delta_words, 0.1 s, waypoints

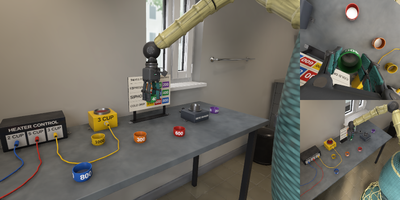R 6 199 861, -1 100 0, -70 0 -72, 56. Base. Camera 376, 0 24 97, 100 0 0

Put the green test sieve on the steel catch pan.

R right 49 away 27 tipaway 0 close 10 B500500500
